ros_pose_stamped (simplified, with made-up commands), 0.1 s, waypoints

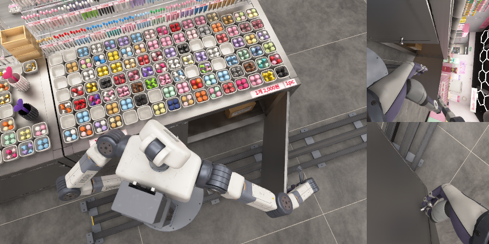R 202 -617 359, -40 74 -54, 19 -51 -84, 0, tips 10 41 121, 24 52 124, 6 50 125, -10 43 56, -22 42 51. L 134 4 568, 25 -89 38, -83 0 55, 96, tips 15 12 123, 21 -106 124, 4 -106 125, -13 -107 122, -28 -104 102. Base. Camera -108 -148 1992, 31 11 -94, 32 -95 0
right_pose: {position: {x: 0.2015, y: -0.6167, z: 0.3589}, orientation: {x: -0.859, y: -0.185, z: 0.136, w: 0.457}}
right_gripper: {position: 0.0000}
right_thumb: {thumb_x: 0.0103, thumb_y: 0.0412, thumb_z: 0.1213}
right_index: {index_x: 0.0245, index_y: 0.0524, index_z: 0.1244}
right_middle: {middle_x: 0.0058, middle_y: 0.0497, middle_z: 0.1248}
right_ring: {ring_x: -0.0100, ring_y: 0.0428, ring_z: 0.0560}
right_little: {little_x: -0.0219, little_y: 0.0417, little_z: 0.0510}
left_pose: {position: {x: 0.1337, y: 0.0038, z: 0.5679}, orientation: {x: 0.529, y: -0.181, z: 0.468, w: 0.685}}
left_gripper: {position: 0.0960}
left_thumb: {thumb_x: 0.0150, thumb_y: 0.0120, thumb_z: 0.1231}
left_index: {index_x: 0.0211, index_y: -0.1057, index_z: 0.1242}
left_middle: {middle_x: 0.0040, middle_y: -0.1062, middle_z: 0.1253}
left_ring: {ring_x: -0.0126, ring_y: -0.1069, ring_z: 0.1215}
left_little: {little_x: -0.0282, little_y: -0.1044, little_z: 0.1022}
base: {forward: 0.0000, left: 0.0000, turn_left: 0.000}

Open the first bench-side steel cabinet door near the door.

right_pose: {position: {x: 0.2066, y: -0.6255, z: 0.3649}, orientation: {x: -0.865, y: -0.184, z: 0.135, w: 0.447}}
right_thumb: {thumb_x: 0.0291, thumb_y: 0.0741, thumb_z: 0.1023}
right_index: {index_x: 0.0167, index_y: 0.0265, index_z: 0.1096}
right_middle: {middle_x: 0.0039, middle_y: 0.0275, middle_z: 0.1107}
right_ring: {ring_x: -0.0103, ring_y: 0.0422, ring_z: 0.0560}
right_little: {little_x: -0.0214, little_y: 0.0412, little_z: 0.0514}
left_pose: {position: {x: 0.1334, y: 0.0054, z: 0.5684}, orientation: {x: 0.528, y: -0.181, z: 0.469, w: 0.685}}
base: {forward: 0.0000, left: 0.0002, turn_left: 0.000}
